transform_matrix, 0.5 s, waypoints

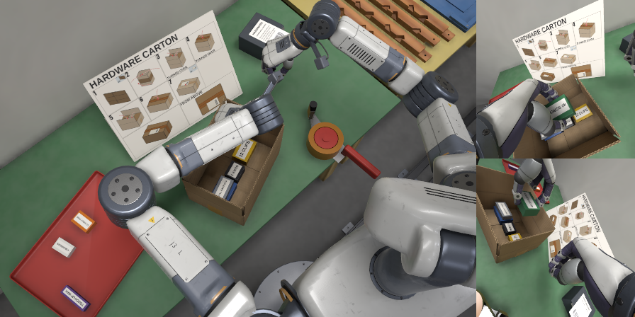R 606 -175 1038, -2 -3 -100, 42 91 -4, 0, tips 15 42 123, 22 51 126, 4 50 125, -13 51 122, -28 53 110. L 523 -5 1042, -5 -19 -98, -84 -52 14, 40, tips 15 -18 124, 23 -73 125, 6 -73 125, -10 -43 56, -22 -42 51. Base. Camera 103 247 2030, 33 -19 -93, -52 -86 0
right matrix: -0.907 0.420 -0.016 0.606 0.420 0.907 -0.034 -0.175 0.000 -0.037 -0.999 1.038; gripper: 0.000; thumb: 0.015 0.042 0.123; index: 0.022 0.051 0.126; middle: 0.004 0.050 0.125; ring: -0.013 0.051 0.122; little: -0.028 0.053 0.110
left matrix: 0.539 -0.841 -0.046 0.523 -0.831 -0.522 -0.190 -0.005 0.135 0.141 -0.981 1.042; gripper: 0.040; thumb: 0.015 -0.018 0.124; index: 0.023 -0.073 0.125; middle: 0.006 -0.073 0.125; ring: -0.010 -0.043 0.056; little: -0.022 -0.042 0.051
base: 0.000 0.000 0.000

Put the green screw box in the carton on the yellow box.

right thumb: 0.016 0.044 0.123; index: 0.021 0.048 0.125; middle: 0.004 0.049 0.125; ring: -0.013 0.052 0.122; little: -0.028 0.053 0.109
left matrix: 0.538 -0.841 -0.047 0.534 -0.832 -0.522 -0.190 -0.024 0.135 0.141 -0.981 0.928; gripper: 0.026; thumb: 0.016 -0.034 0.121; index: 0.022 -0.064 0.123; middle: 0.006 -0.064 0.123; little: -0.021 -0.041 0.051
